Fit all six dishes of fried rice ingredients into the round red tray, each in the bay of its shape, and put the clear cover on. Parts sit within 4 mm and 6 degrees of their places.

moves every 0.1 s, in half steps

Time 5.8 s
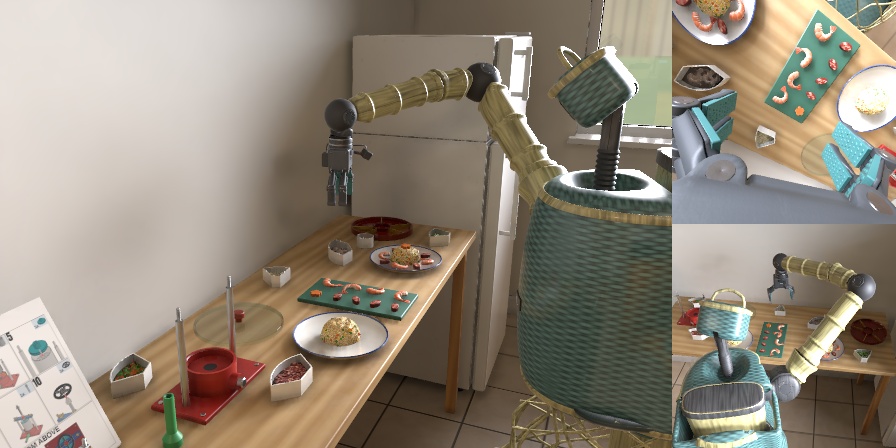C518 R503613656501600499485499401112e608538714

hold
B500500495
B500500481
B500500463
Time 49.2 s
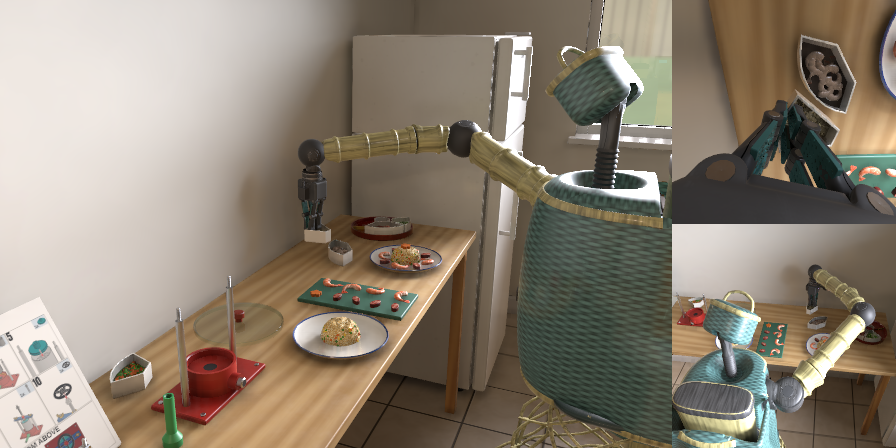C518 R484650719500600500579500439005e602582729

R582498634500426498500e588524550
R580498633500426500500e586524544
R579500627502428498500e577524536
R575498621502432498500e569520529
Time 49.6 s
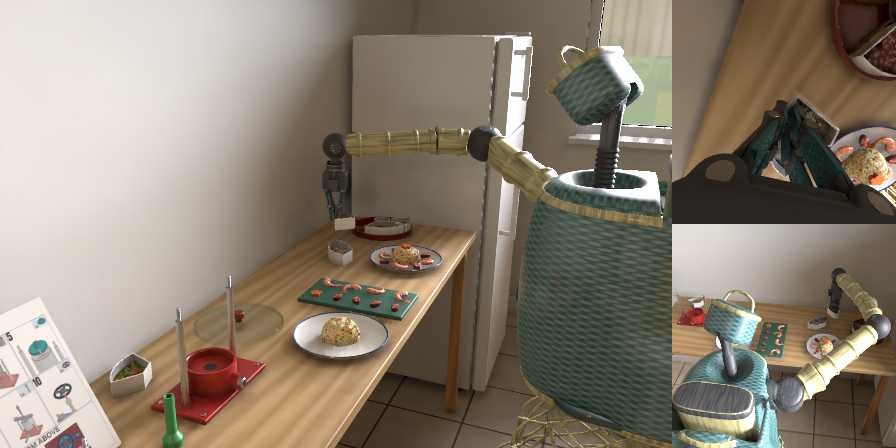C518 R502650748500600500599500490005e621588739

R567498609500440498500e557516521
R560498596500446500500e546514517
R551498580502454500500e537512513
R542496567502460500500e529512511
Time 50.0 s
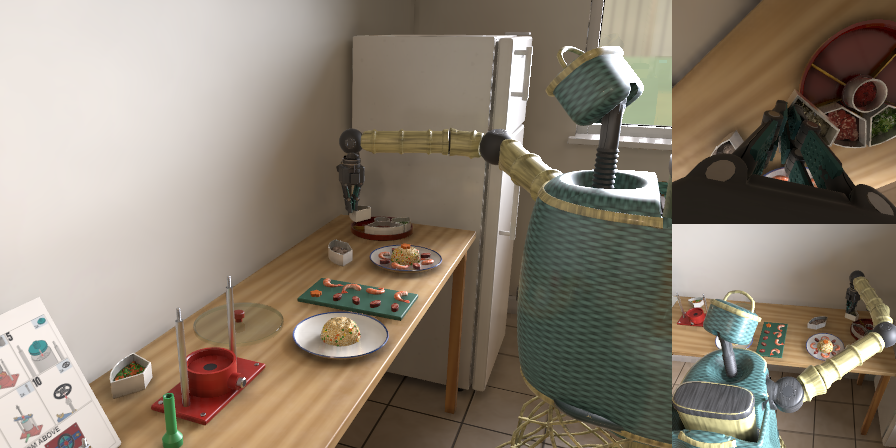C518 R513650767500600499597501525005e632591743

R533498553502468500500
R525502542502476498500
R515508525500484498500
R507512513500490500500
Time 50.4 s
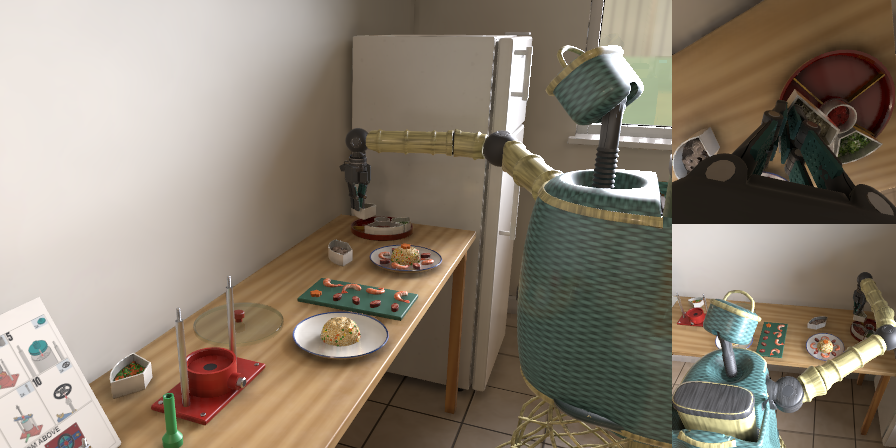C518 R519651777500600499590500544005e635593744

R503512505
R502508500
hold
hold
hold
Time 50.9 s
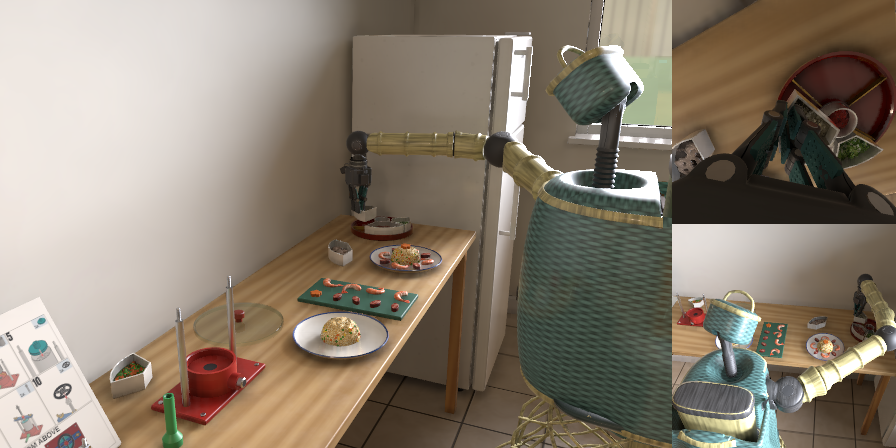C518 R520653778500600500589500545005e636594744

R498506498500502500500
R494516501500504500500
R496530501
R498538498
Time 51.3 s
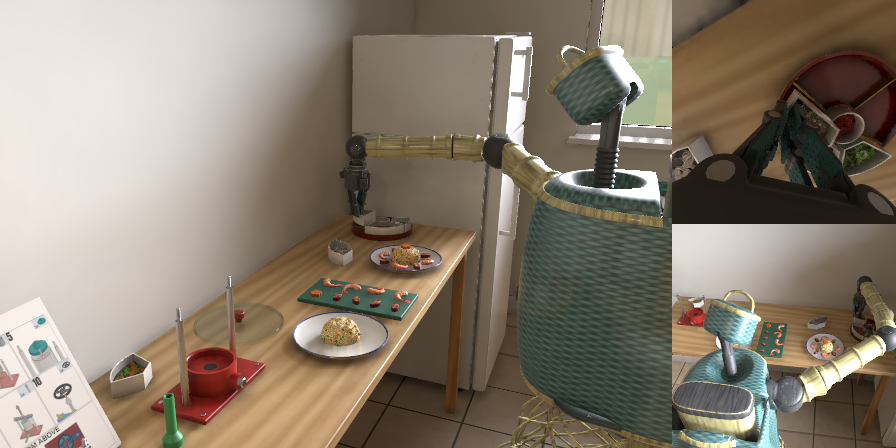C518 R519658778500600500590500543005e635595744

R500530498e501520504
R500516498e498512502
R502506498e498502500
R500500498
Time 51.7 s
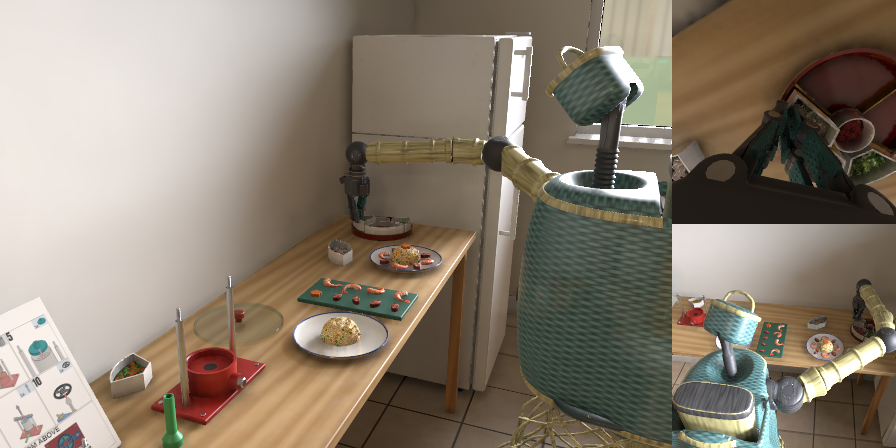C518 R519662778500600500590500543005e635597745

hold
hold
R502504500502502500500
R502510500
R500514500
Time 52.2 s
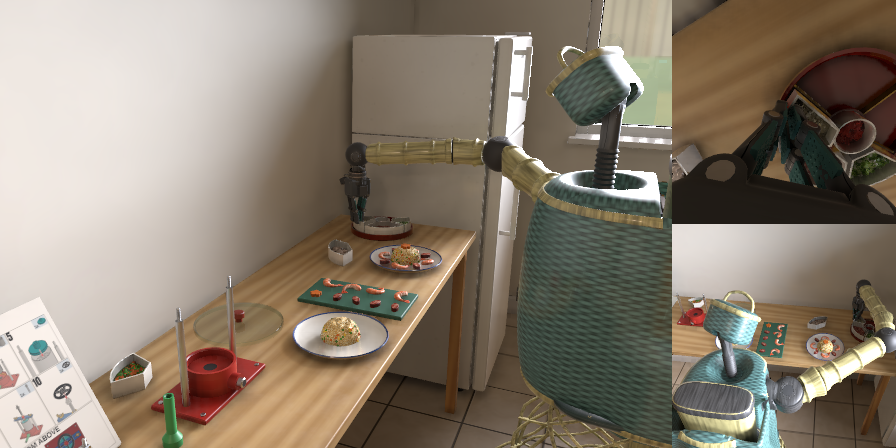C518 R519664778500600500591500542005e635598745

R500516498
R500512498
R500504498
hold
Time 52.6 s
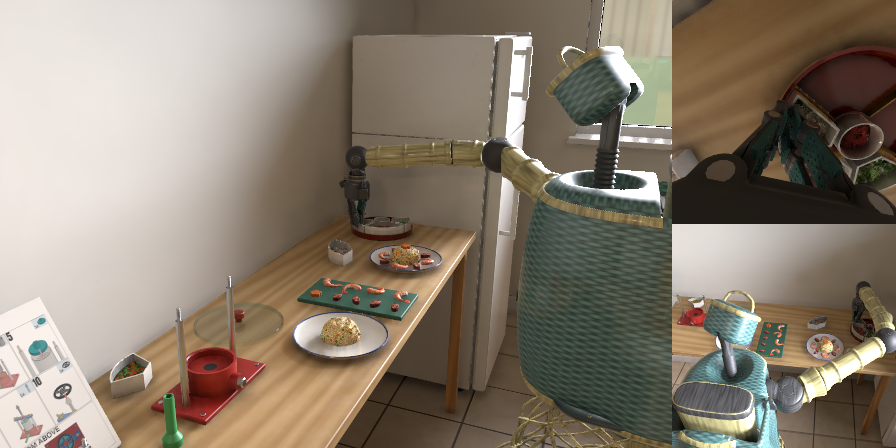C518 R519666778500600500591500542005e635598745

hold
R500502500500500500515
hold
hold
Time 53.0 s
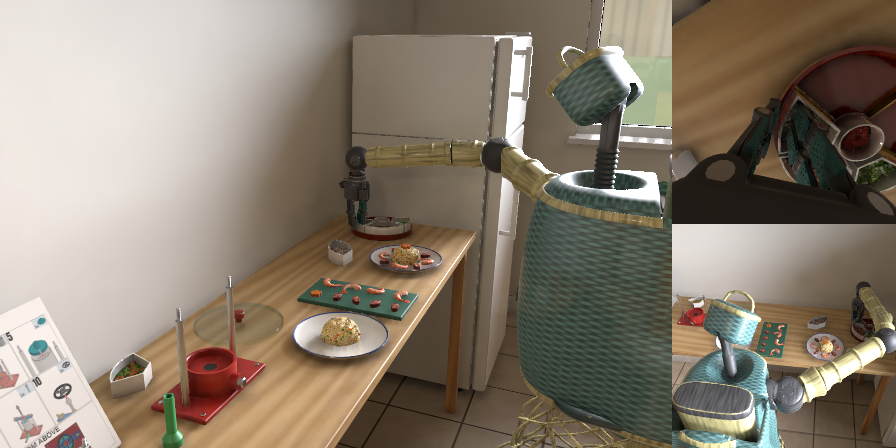C518 R519667778500600500591500542021e635599745

hold
R500488498
R500474498
R499460494
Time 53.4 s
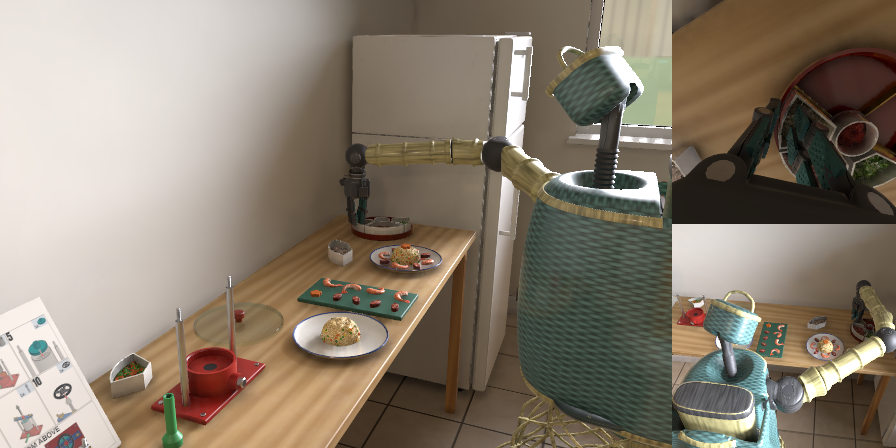C518 R519663778500600500591500542021e635597745

R497452486e502490500
R493458475500502500500
R487478464500504500500
R482494451500506500500
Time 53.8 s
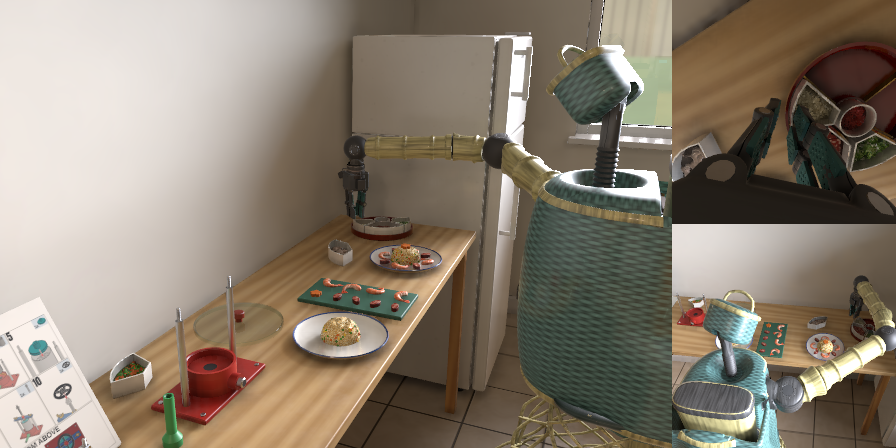C518 R517657772500600500591500541021e635595744

R475498438500506500500
R472498424500508500500
R468498411500510500500e478496494
R462498402500510500500e472496491
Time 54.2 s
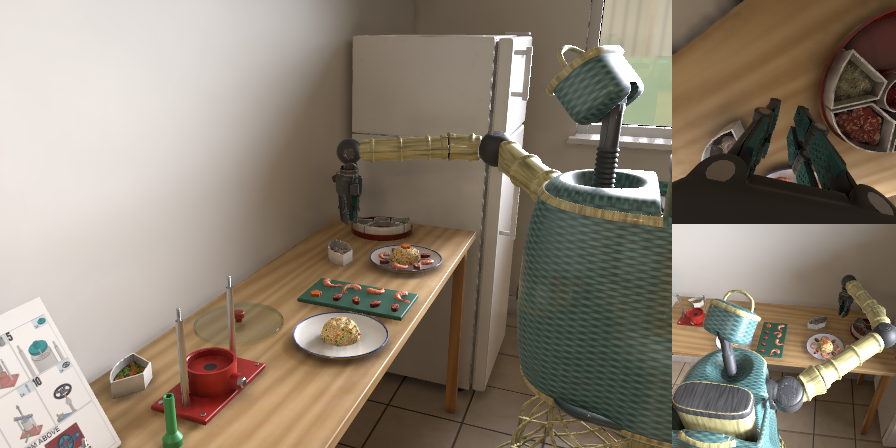C518 R511656757500600500594500535021e631593743

R458500394500510500500e467490488
R460498392500512500500e465488487
R463498397498512500500e460488486
R468500411498510500500e462488485
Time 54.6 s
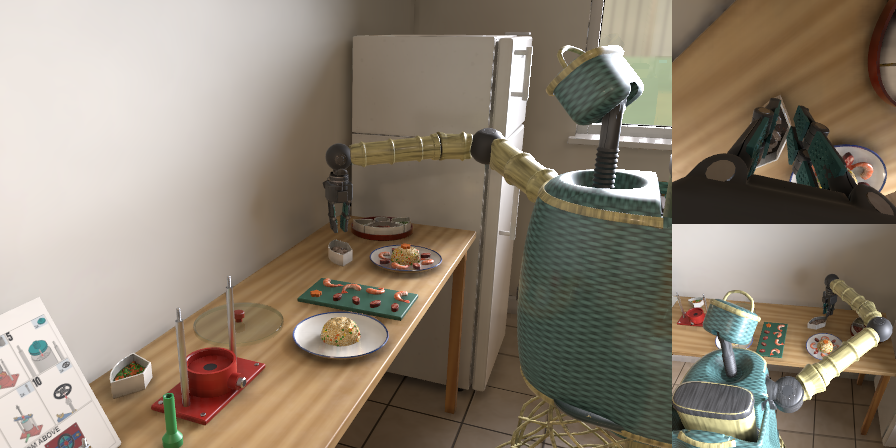C518 R501656731500600500597500526021e623590740

R472500424498508500500e467490486
R477500437500506500500e471492487
R481500449500504500500e476498491
R487506464e482500493
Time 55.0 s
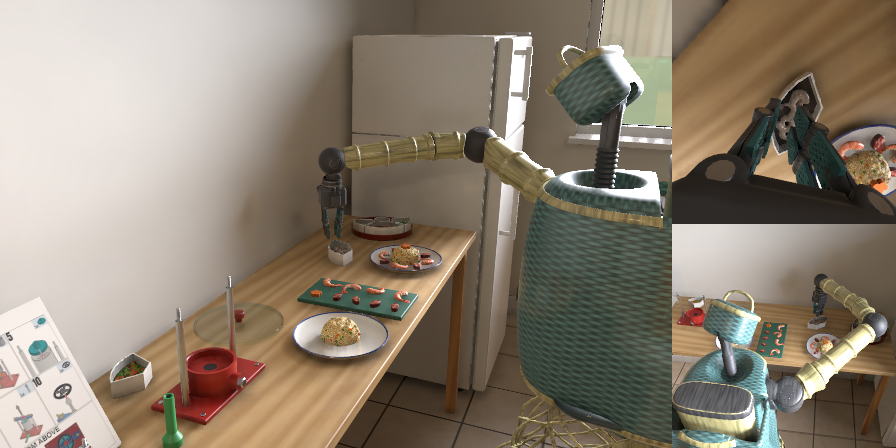C518 R497657718500600500598500522021e616589737

R491512477498502500500
R496514489
R499510496
R500506500
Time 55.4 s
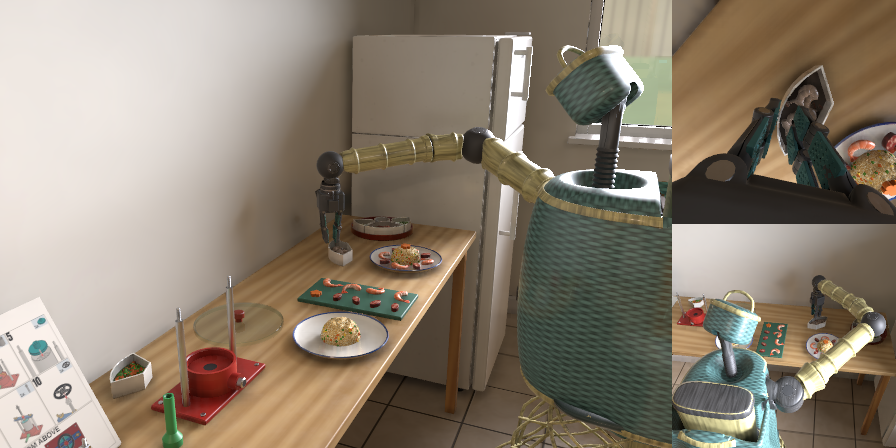C518 R496660716500600500598500521021e615589737

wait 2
R500498498
hold
R498504500500502500500
R494516501500504500500
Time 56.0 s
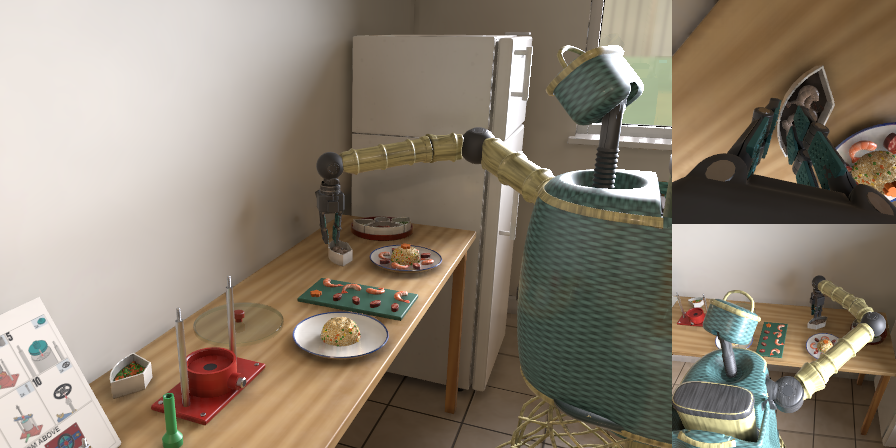C518 R496661716500600500598500520021e614589737

R494526501
R496532501
R498528500e496518503
R500520498
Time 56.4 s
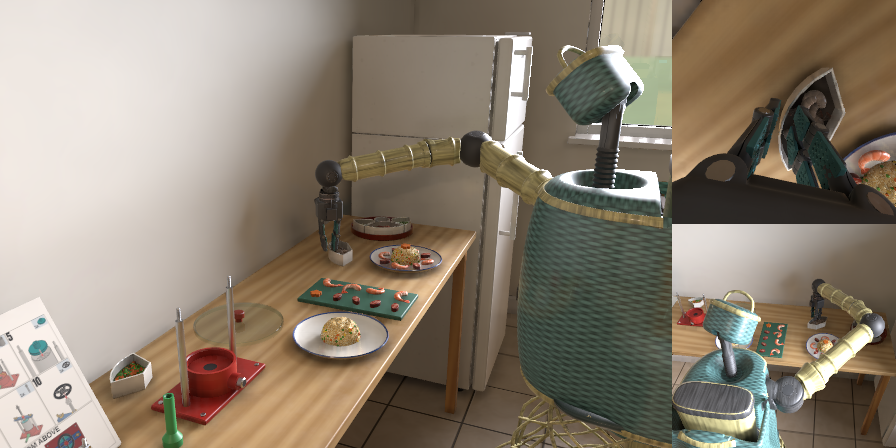C518 R495667717500600500598500519021e613592737

R500512498500502500479
hold
hold
hold
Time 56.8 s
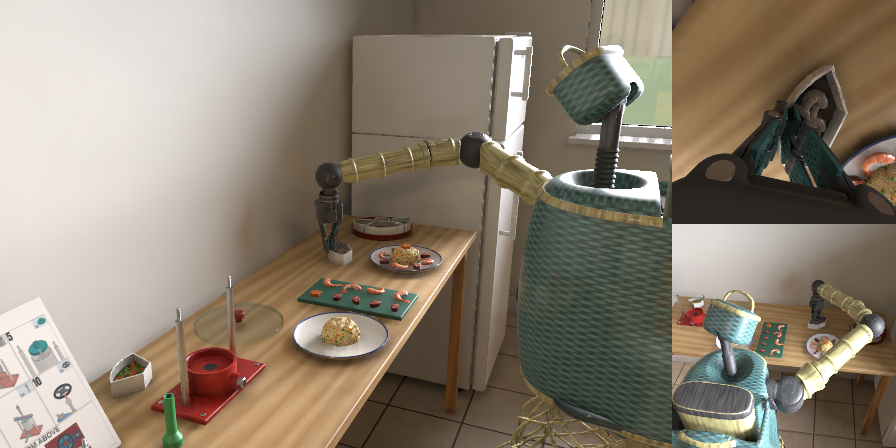C518 R495668717500600500598500519005e613593737

hold
hold
R500490500
R502476500
R502452502
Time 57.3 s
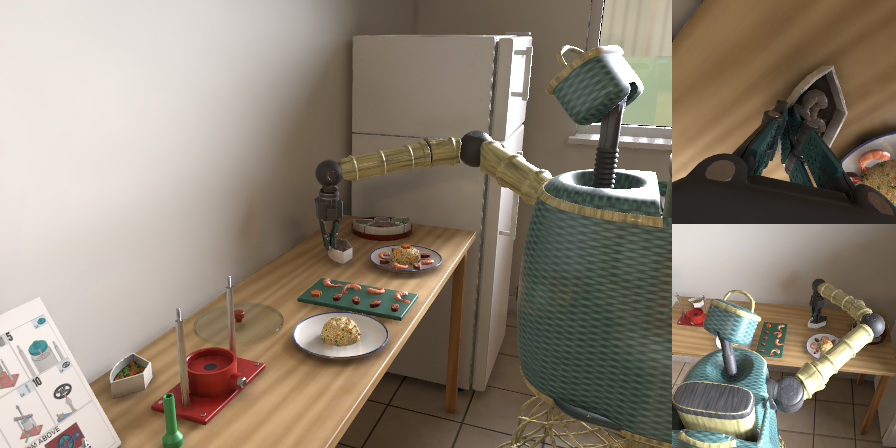C518 R495665717500600499598500519005e613592737

R503426504502502500500e507474496
R505422513502504500500
R509438527500508500500
R515462542500514500500
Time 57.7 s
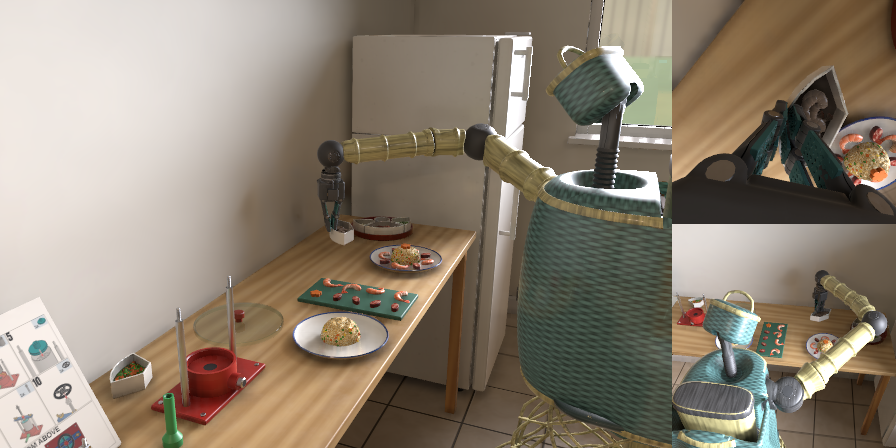C518 R496650722499600500599501514005e616586737

R518484558500518498500
R522496571500522498500e525510511
R527500582500526500500e529514514
R532500598500530500500e533510514
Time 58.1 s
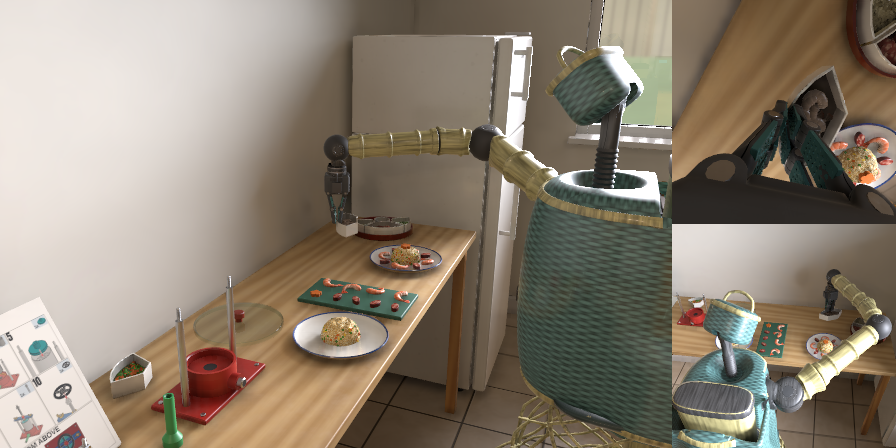C518 R502650739500600499600500495005e622587739

R534498609502534500500e531508512
R539498621502538500500e529508511
R543498630502542500500e524510509
R543496634502542500500e518508507
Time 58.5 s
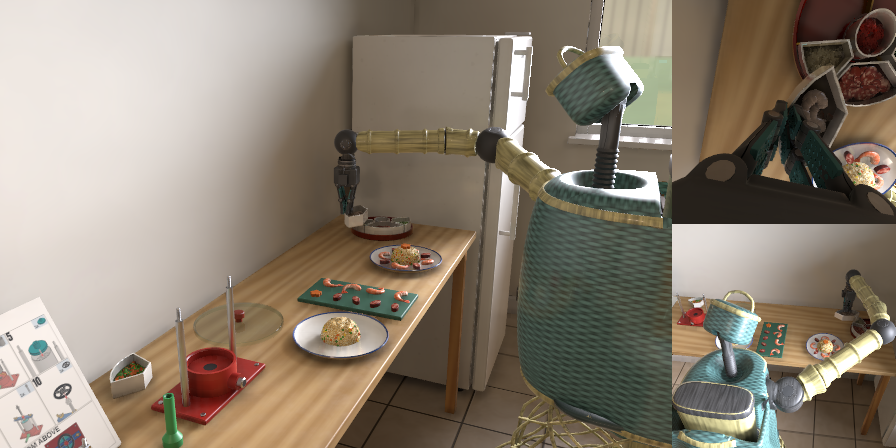C518 R510650767500600500594500466005e628590741

R540498629500540500500e509508504
R537498615502536500500e501512504
R535498605502532500500
R531496592502530500500
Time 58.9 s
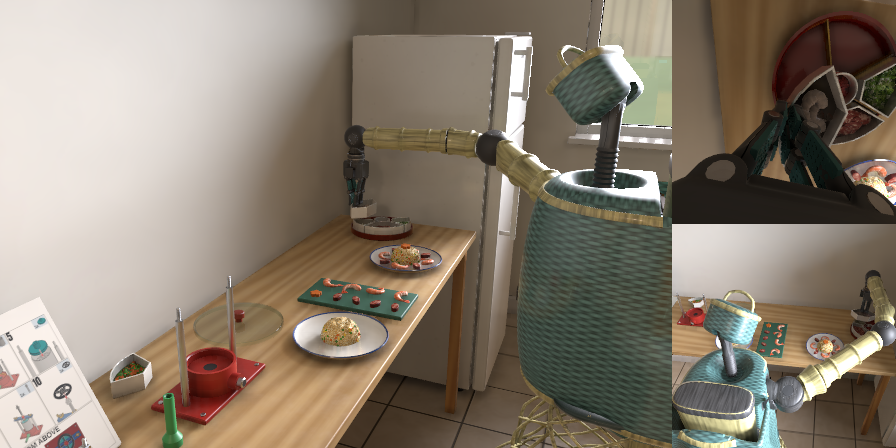C518 R519650793500600499581500442005e629592742

R524494577502526500500
R519496562502520500500
R513500546502514500500
R508506531502510500500
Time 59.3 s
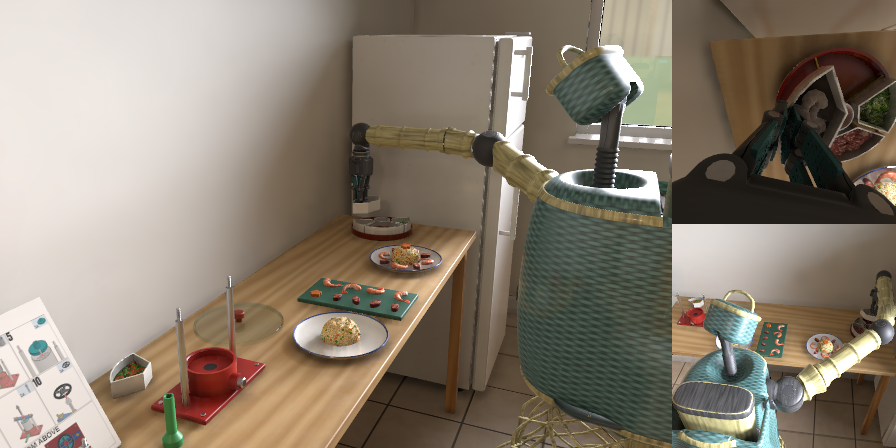C518 R523650806499600500572500431005e626593741

R504512520502508498500
R502512510e494516499
R500508502e498516502
R502504498e502502500
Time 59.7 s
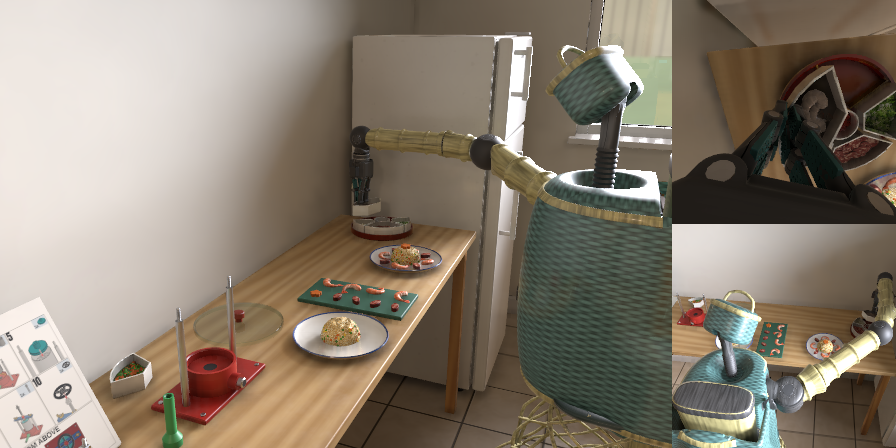C518 R523654808500600500570500429005e624595742

R499500496e500496498
hold
R500496498
hold
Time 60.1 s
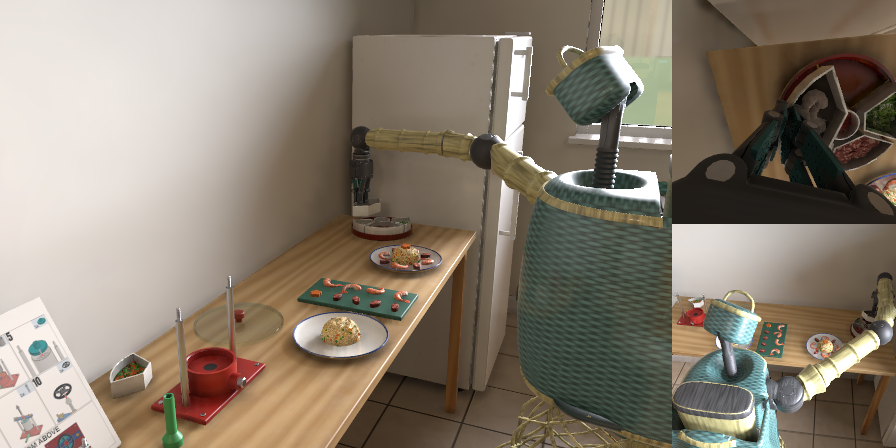C518 R523654808500600500571500429005e624595741

R502504498498502500500
R501514496
R502528498500502500500
R502538500
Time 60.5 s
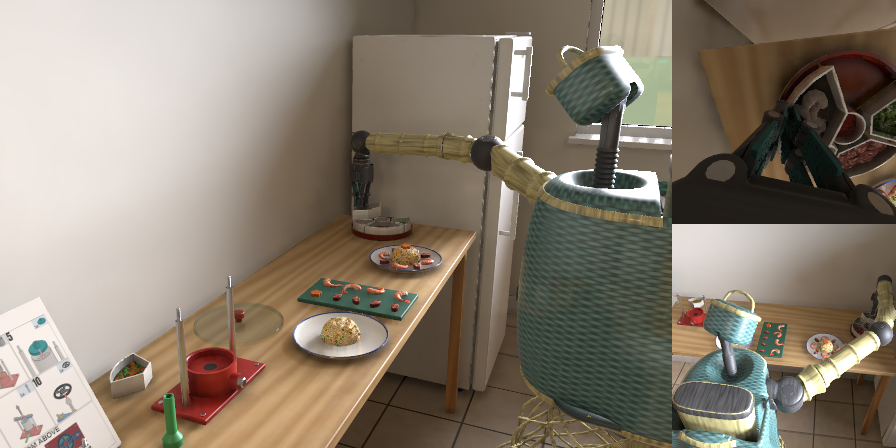C518 R523658808500600500570500428005e625596742

R502538498500502500500
R500530498
R500520498
R502512498
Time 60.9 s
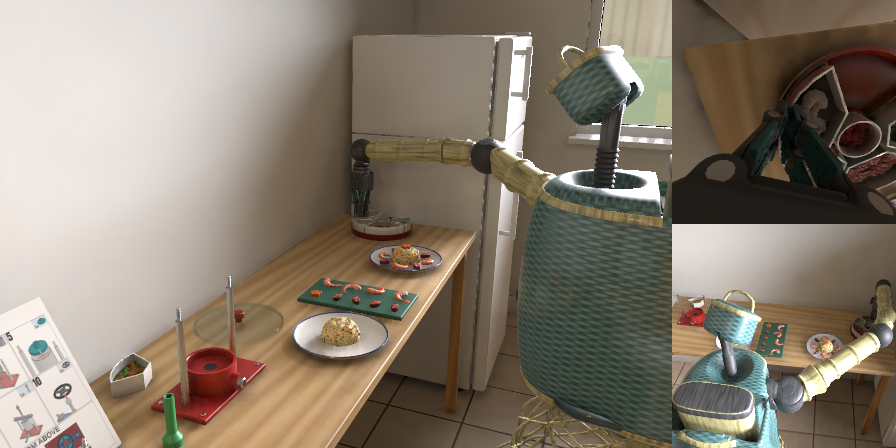C518 R524666808500600500569500428005e625599742

hold
R500498498
hold
hold
R500500498500500500515
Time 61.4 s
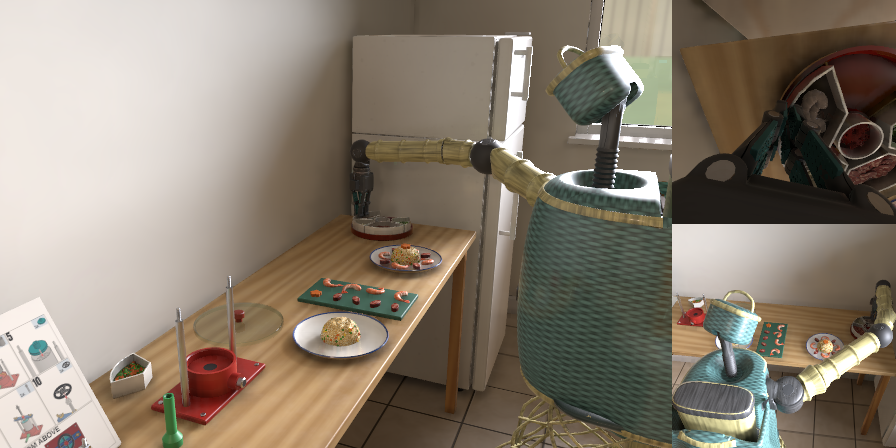C518 R524666808500600500569500428005e625599742

hold
hold
hold
R500488500
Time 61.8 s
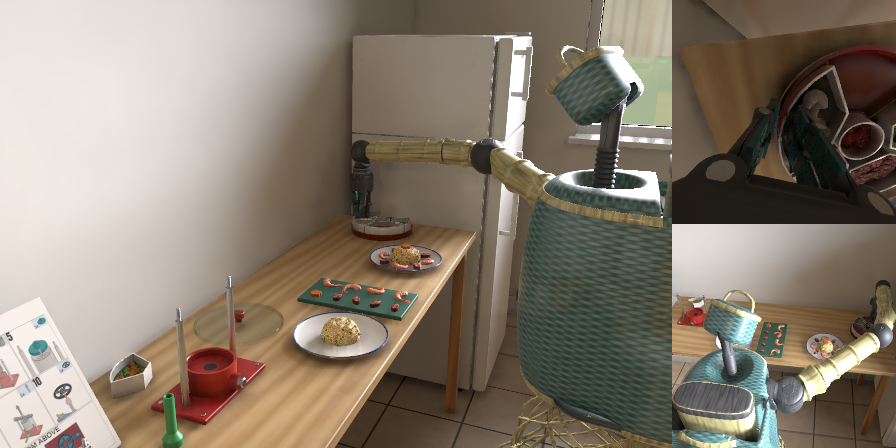C518 R524666808500600500569500428021e625599742

R500474498e506498499
R503452493
R508432488
R512426477
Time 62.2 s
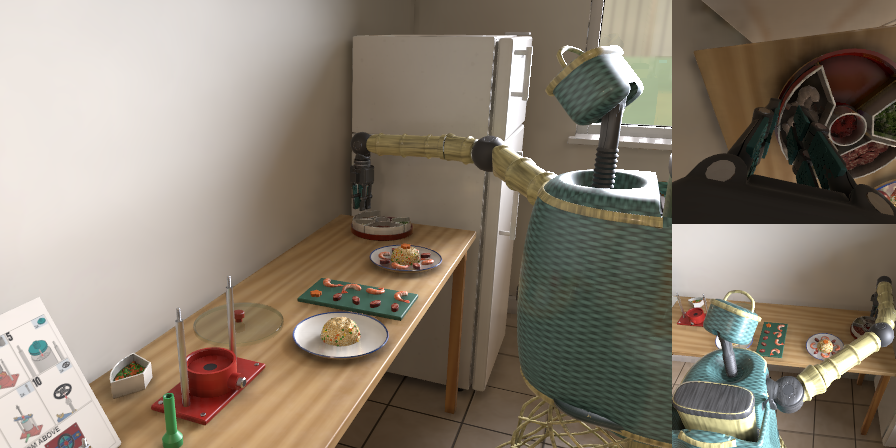C518 R524657807500600500569500427021e627596742

R517442464
R525468452
R533490440500500500500e572496514
R538498427e578504515
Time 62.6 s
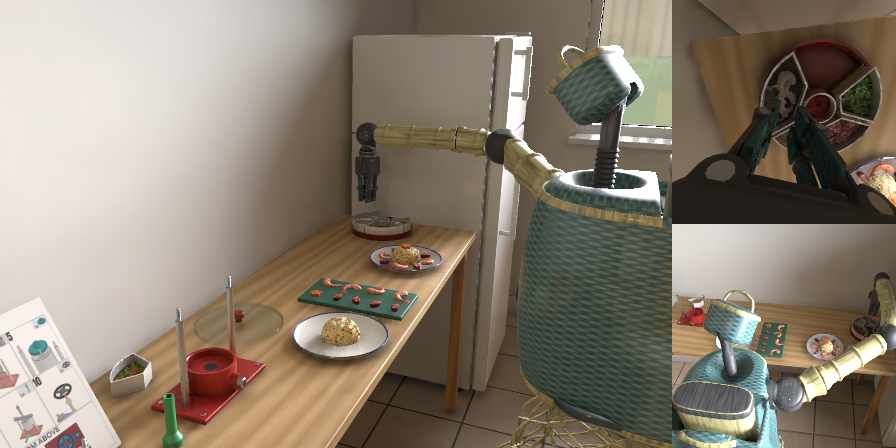C518 R530649797500600501569501428021e639591744

R544498414e584508514
R551498400
R559500386
R563502379
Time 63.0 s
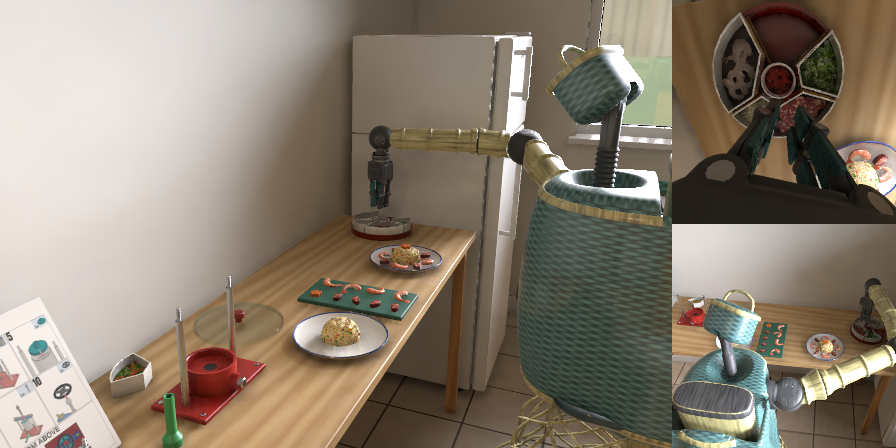C518 R541649776500600501569501428021e659593747

R563500379
R559500386e569522500
R553500398e559528500
R547500411e547520499
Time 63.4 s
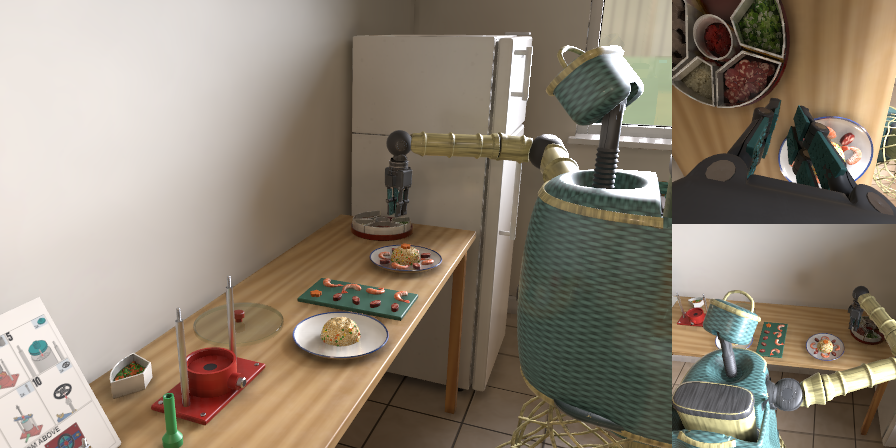C518 R554649751500600501569501428021e675597747

R542500424
R534500438
R525500450498500500500
R515502462
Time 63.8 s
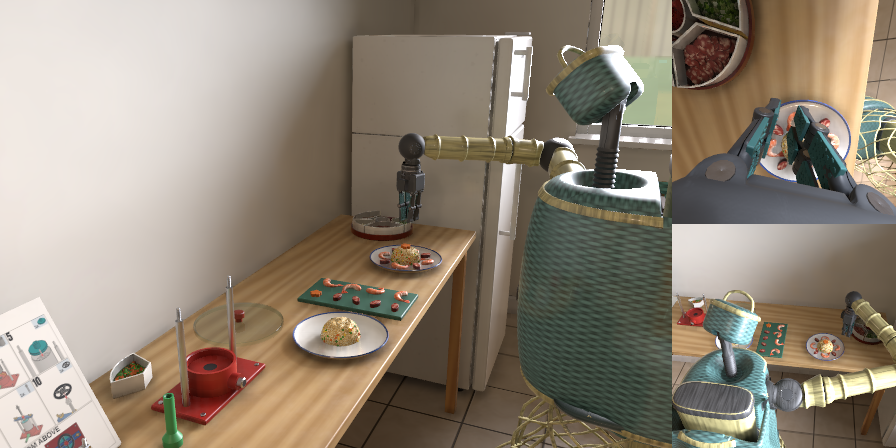C518 R562648737499600501569501428021e682600746

R509502476
R505500487
hold
hold
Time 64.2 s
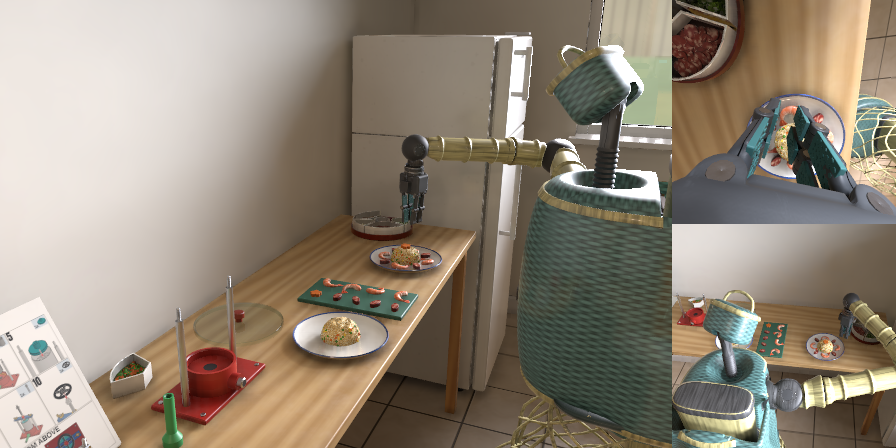C518 R563649734500600500569500428021e683600746

hold
hold
hold
B502500507
B505500520
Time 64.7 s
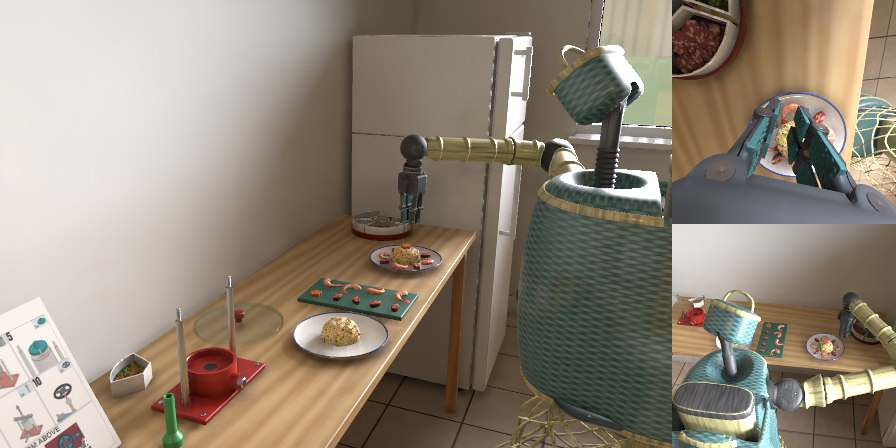C518 R562649733499600500569500428021e682600746

R495500497 B508500533
B511500545
R497498496 B514501556
B516501565
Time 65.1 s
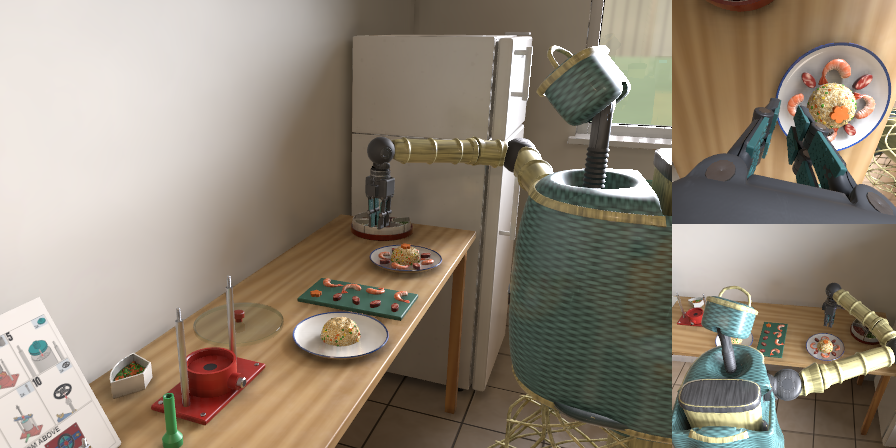C518 R530649718499600500580500440021e652600750

R495500497 B518501569
B518501572
B518501572
B517501569
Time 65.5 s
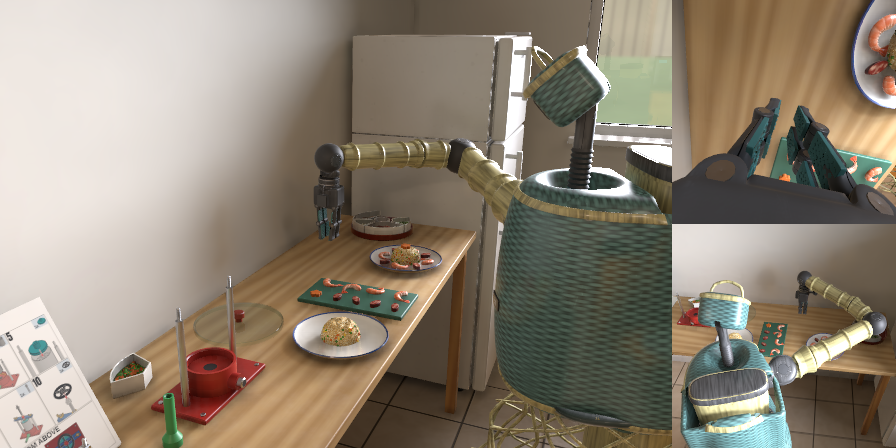C518 R491649690500600500591500459021e603600747

B516501563
B514501555
R502498500 B511501544
B508500531
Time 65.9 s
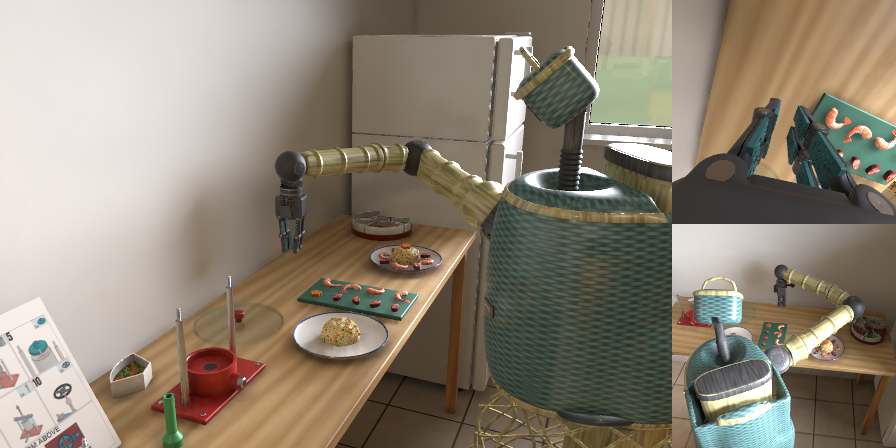C518 R467649665500600500596500474021e566600738

R504498501 B505500517
R505498503
hold
hold
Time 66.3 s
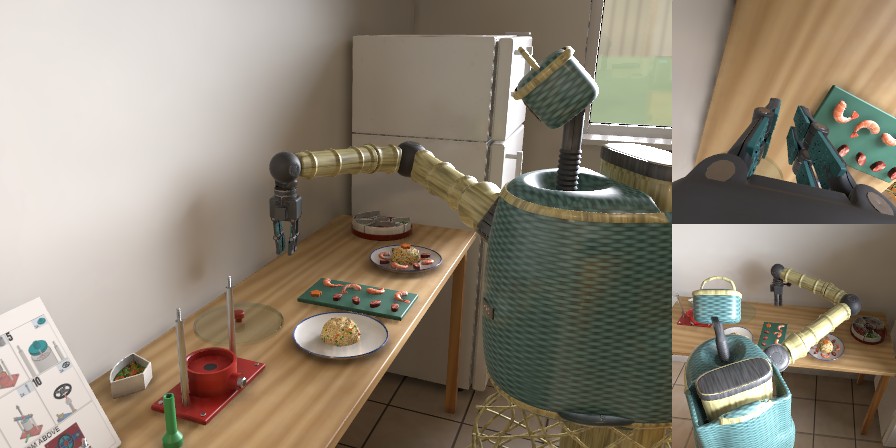C518 R465649662500600500597500475021e560600736

hold
R496500493500504500500
R493498487500508500500
R485498475500516500500
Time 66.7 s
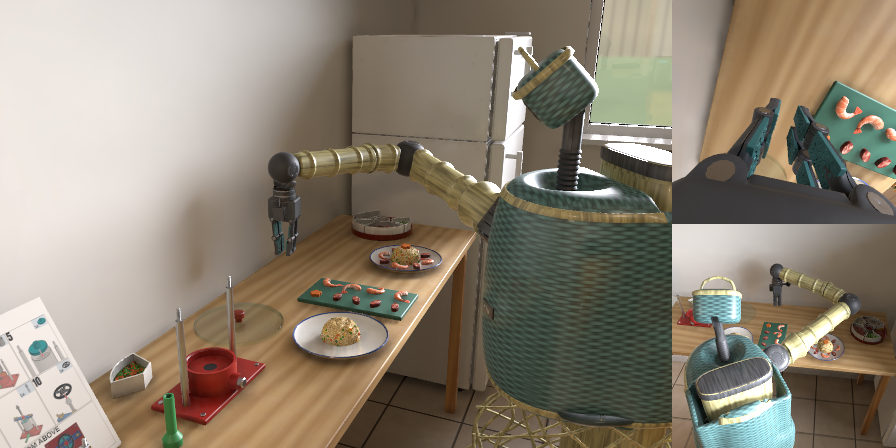C518 R464649660500600500596500471021e559599736

R478498464500524500500
R469500449500532500500
R463500436500540500500
R454498424500550500500
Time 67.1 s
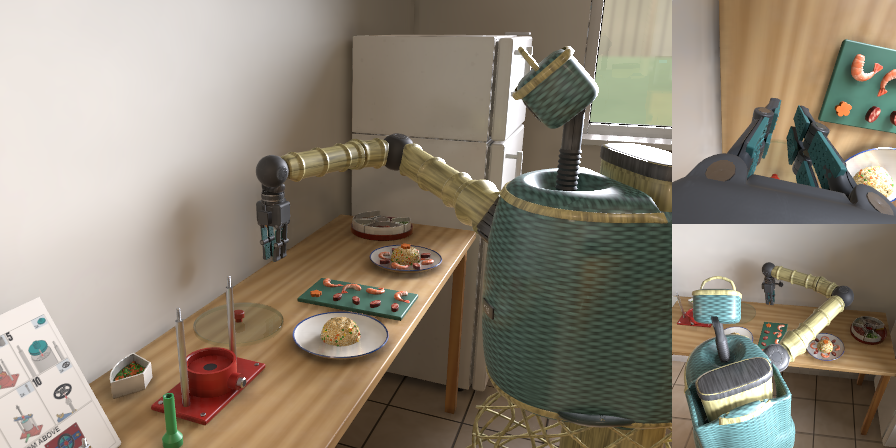C518 R456649648501600500584499446021e549593729

R446498413500558502500e423462444
R439498400500566502500e412462430
R432498387498572502500e408458417
R425496379498580502500e405456403
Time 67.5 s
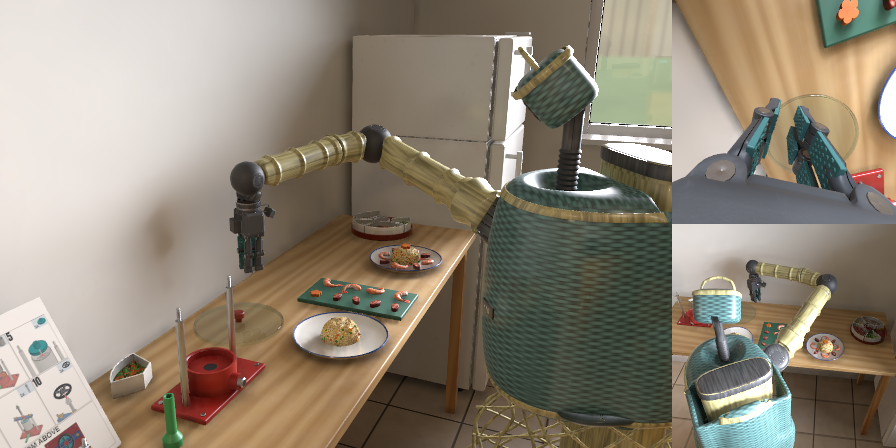C518 R444649629500600500552500415021e530583714

R423498373498584502500e405460391
R421498369500584502500e406464380
R421498369500584502500e414470375
R421498369498586502500e423476371
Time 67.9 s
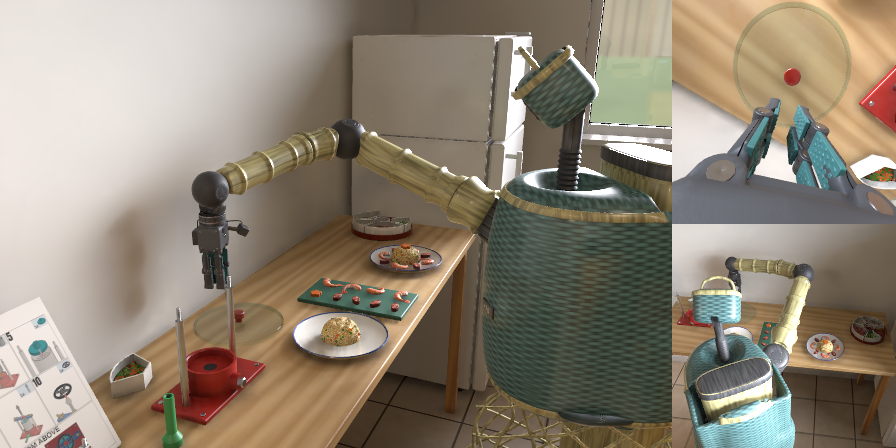C518 R425649597501600501482501402021e509575687

R421498371498586502500e430482365
R419498371498586502500e437488360
R419498371499584504500e444494356
R424498377499582504500e453502357
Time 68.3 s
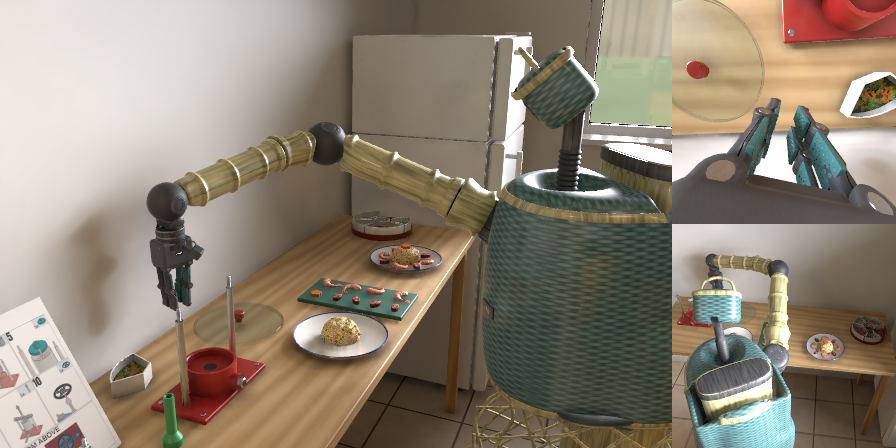C518 R407649568501600500426501433021e494573656

R430498384500578502500e461510357
R434498397500570502500e471516365
R441502408499562504500e477522378
R452506422499552504500e483528393
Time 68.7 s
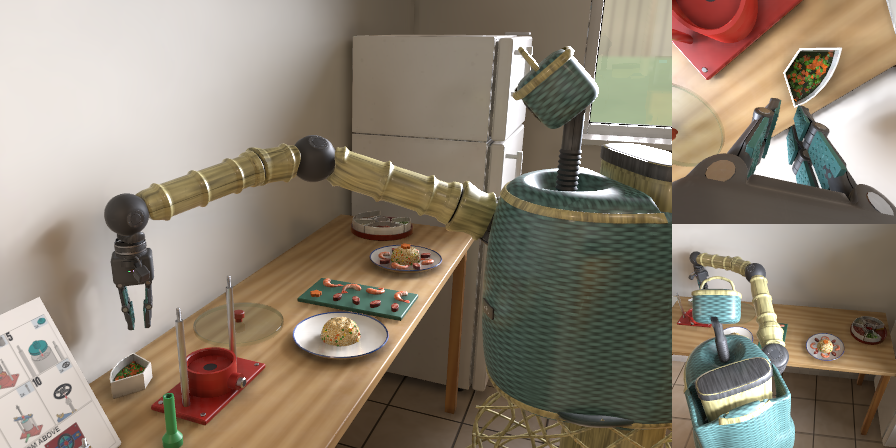C518 R393649546501600500402501478021e487577625

R458516435500544502500e489536406
R465534448500536502500
R474546460500528502500
R483540475500518502500
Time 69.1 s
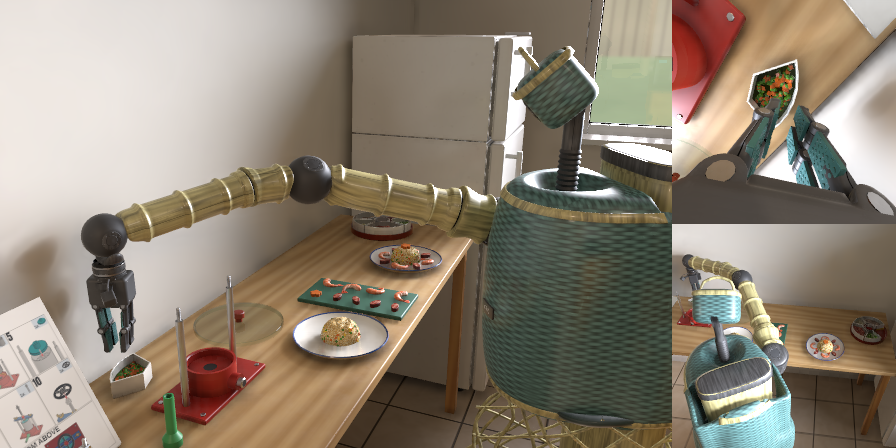C518 R387657535501600500400501503021e484586606

R489526486498510502500
R495514497498506502500
R498506500500502502500
R500502500
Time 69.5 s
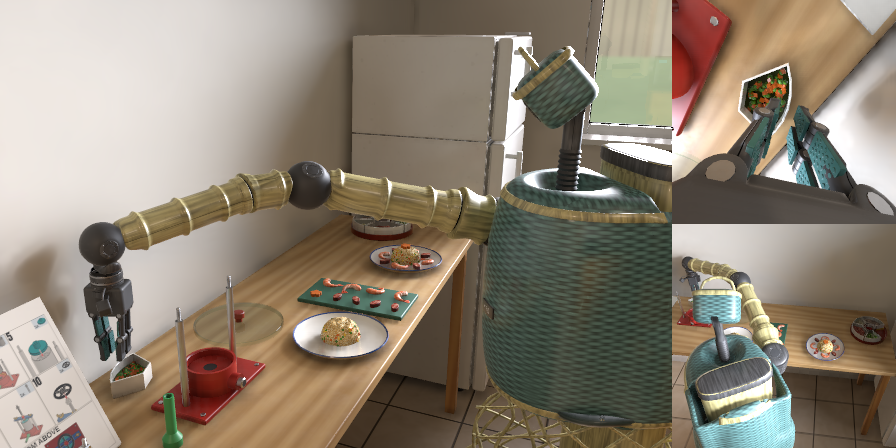C518 R386660534500600500400500507021e484588603

R500500500
hold
hold
R499502496
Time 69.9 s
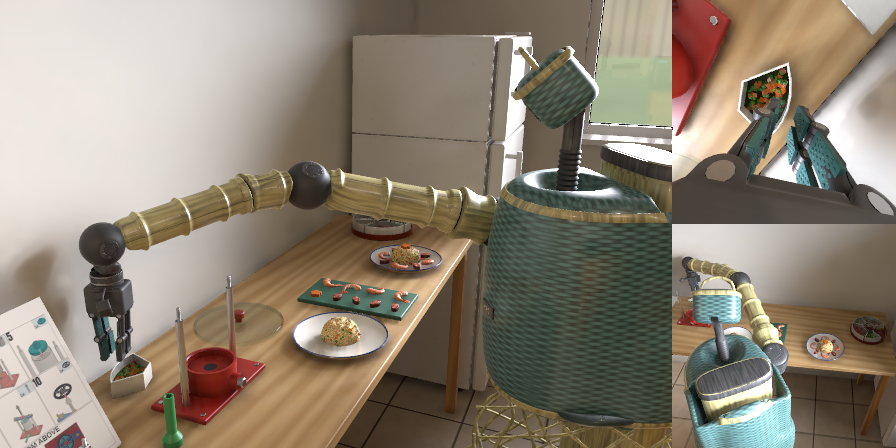C518 R385660534500600500400500507021e484588603

R498506492
R498514490500498500500
R498522490
R501530494
